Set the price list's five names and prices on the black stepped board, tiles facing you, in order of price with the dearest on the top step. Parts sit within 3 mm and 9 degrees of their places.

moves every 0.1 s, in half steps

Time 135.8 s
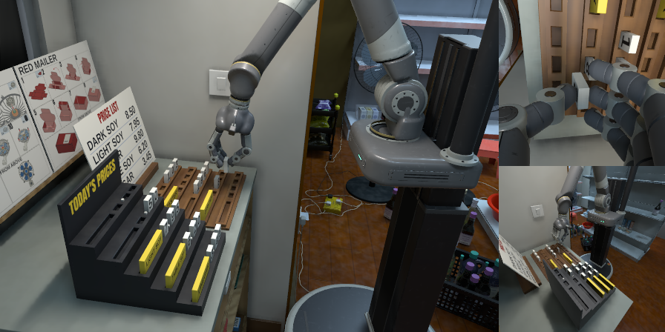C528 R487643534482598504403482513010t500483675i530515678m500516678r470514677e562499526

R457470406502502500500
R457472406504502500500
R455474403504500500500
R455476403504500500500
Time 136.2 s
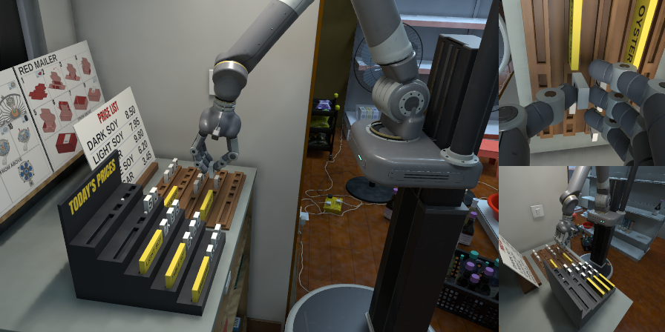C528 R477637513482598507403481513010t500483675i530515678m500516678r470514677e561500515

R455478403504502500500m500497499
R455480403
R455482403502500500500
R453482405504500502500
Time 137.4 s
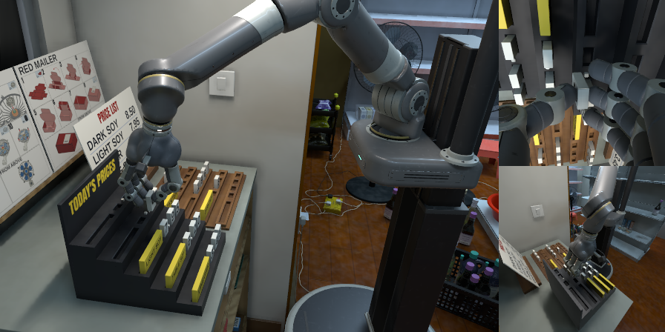C528 R447628456482597515403480514009t500483675i530515678m500515678r470514677e542523484

R464508462
R481516481
R494520496
hold
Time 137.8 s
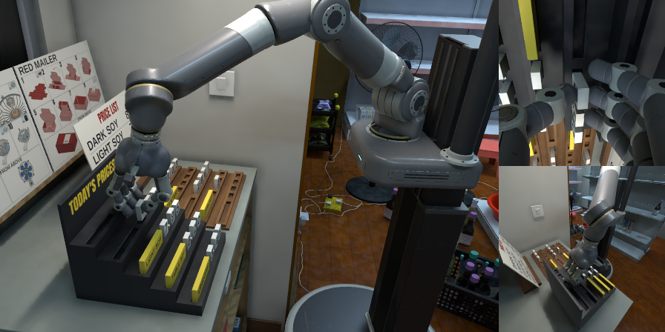C528 R442631450482597515403480514009t500483675i530515678m500515678r470514677e538529480

R500504502
hold
hold
R500500502
R498504502
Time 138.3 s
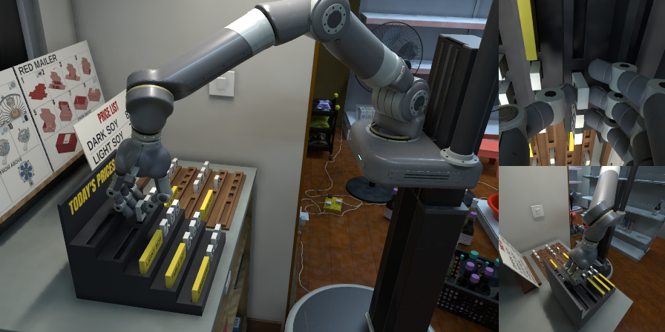C528 R442632451482597515403480514009t500483675i530515678m500515678r470514677e538529481

R498508502
R500510500
R500508498
R500508498
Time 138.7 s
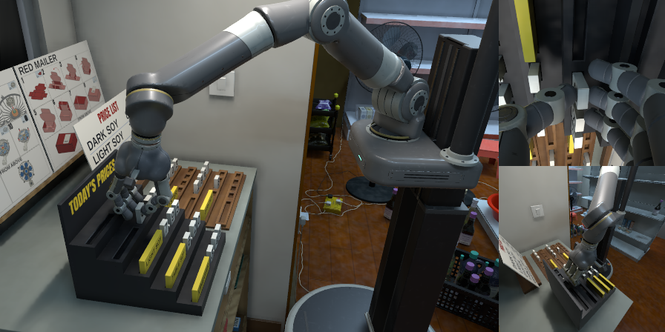C528 R442634451482597515403480514009t500483675i530515678m500515678r470514677e537530480

R500514506488500501500
R501518514476500503500
R501508514482500503500
hold
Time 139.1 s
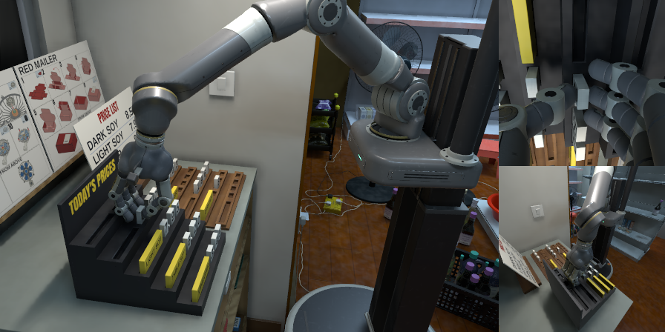C528 R442636453480598504403480516009t500483675i530515678m500515678r470514677e537527486

hold
R500502500
Rt500501500m500498499
Rm500499500
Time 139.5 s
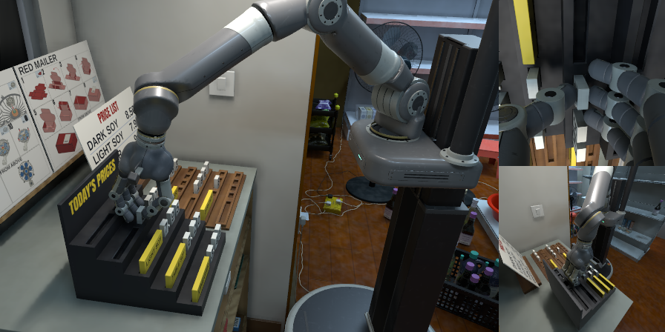C528 R442637452480598503403480516009t500483675i530515678m500515678r470514677e537527486

Rt500499500i500501500m500501500r500501500
Rt500498500i500503500m500502500r500503500
Rt500497500m500502500
Ri500502500
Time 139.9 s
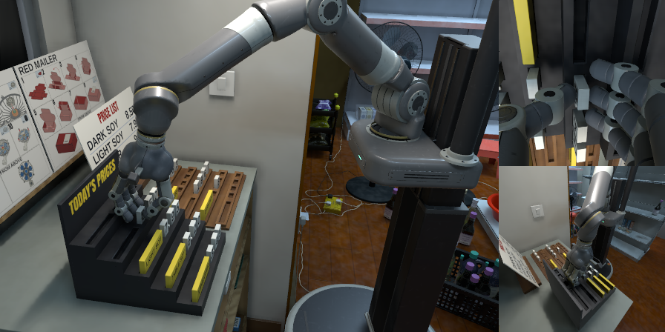C528 R442637452480598503403480516012t500481675i530517678m500517678r470516677e537527486

R500498500m500502500
R500488500t500499500i500501500r500501500
R502478504t500499500r500502500
R509472519r500502501
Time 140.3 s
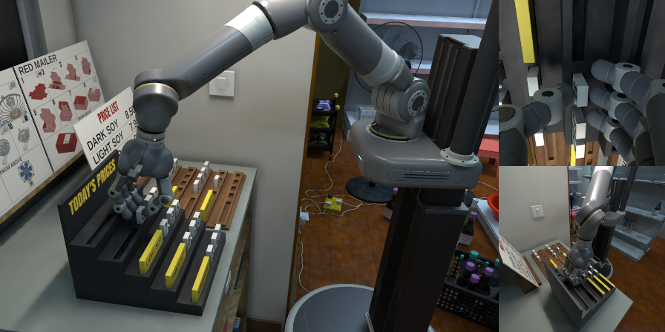C528 R442634452480598503403480516016t500480675i530518678m500519678r470518677e538525487

R518472537
R529478556
R541490566500500498500
R552504573
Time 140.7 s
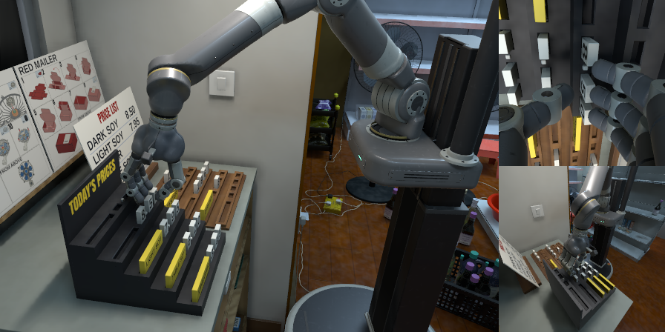C528 R447630462480598503403480516016t500479676i530519678m500519678r470519678e544517493

R556516579500500498500
R558528583
R556536585500500498500
R554542583500500496500
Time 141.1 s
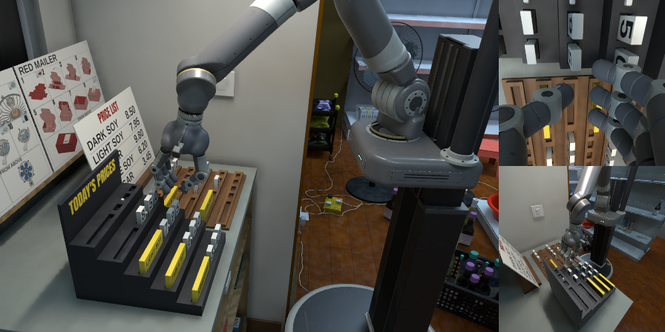C528 R461636482481598503403481516016t500479676i530519678m500519678r470519678e550509502

R552546581
R550550575500500498500
R544548568500498498500
R537546556
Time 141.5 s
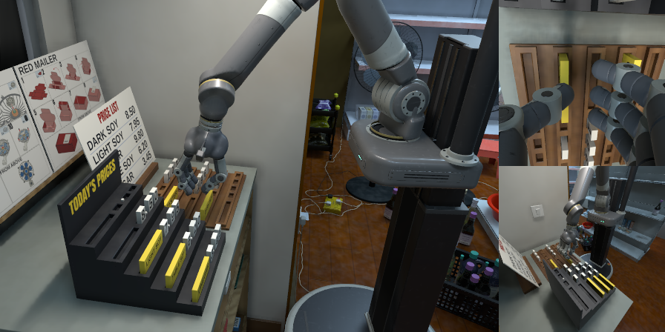C528 R472646499482598503403482516016t500479676i530519678m500519678r470519678e551507509

R528542544
R517534523
R506524506
R500512500
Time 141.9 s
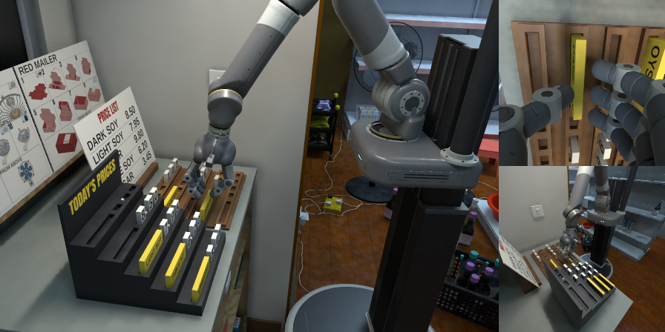C528 R476654504483598503403483515016t500479676i530519678m500519678r470519678e548508511

hold
hold
R498514502
R498530500
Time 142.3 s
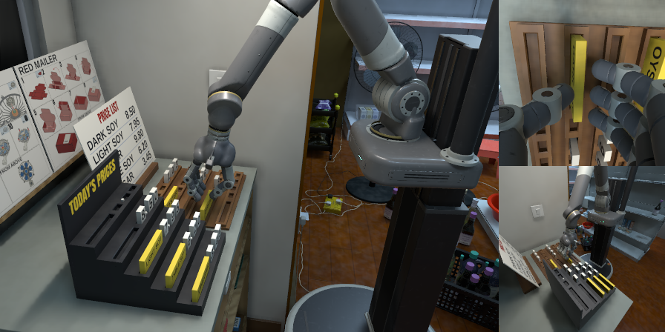C528 R476656505483598503403483515016t500479676i530519678m500519678r470519678e547509511

R498532500
R500524500
hold
R502504502
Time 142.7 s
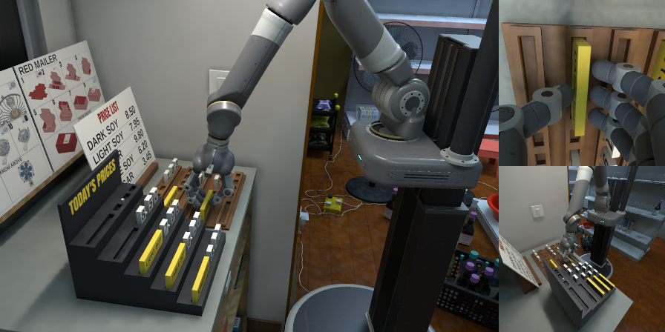C528 R475661504483598503403483515016t500479676i530519678m500519678r470519678e544512510

hold
R500500500
hold
hold
Rt500504501i500496501m500495500r500495500
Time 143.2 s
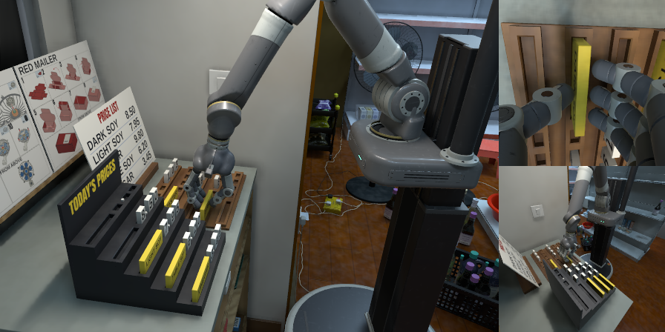C528 R475661505483598503403483515016t500479676i530519678m500519678r470519678e544512510

hold
Rt500501500i500499500m500499500r500499500
Rt500504499i500498499m500498499r500497499
R500496500t500504498i500498499m500497499
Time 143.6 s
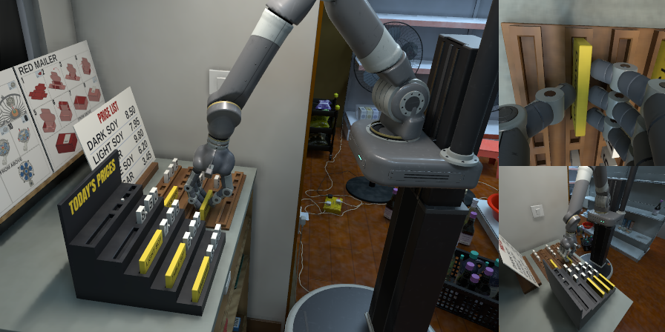C528 R475661505483598503403483515010t500482676i530516678m500516678r470516678e544512510

R500490500m500497499
R500478500
R502468500
R497458490
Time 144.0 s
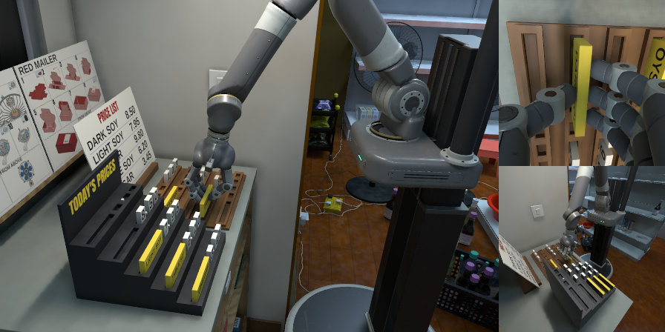C528 R476656504483598503403483515009t500483676i530515678m500515678r470515678e546510510

R492454472
R485452451
R481450437502500500500
R476450425
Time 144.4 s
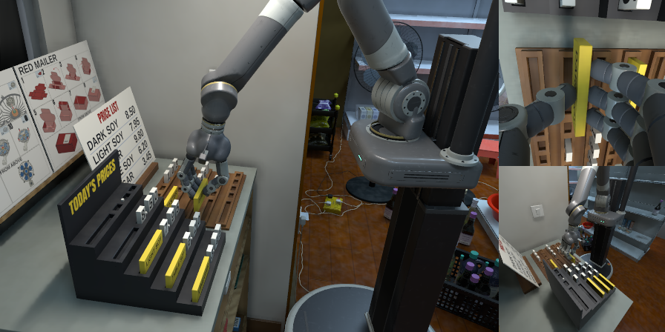C528 R472645493482598503403482515009t500483676i530515678m500515678r470515678e552506506

R474452417502500500500
R473456410502500500500
R469458406504500500500
R467462404
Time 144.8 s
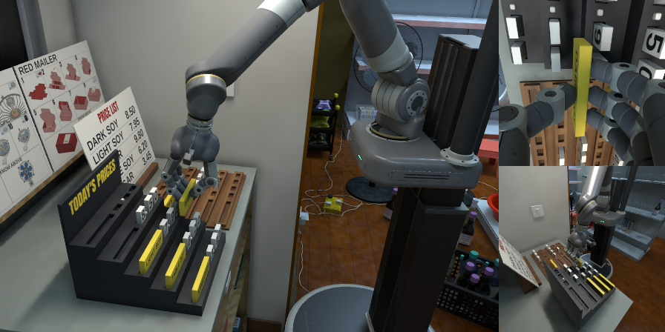C528 R466636475483598505403482515009t500483676i530515678m500515678r470515678e553508497

R463468402502500500500
R459472404502500502500
R455476405504500502500
R453480409
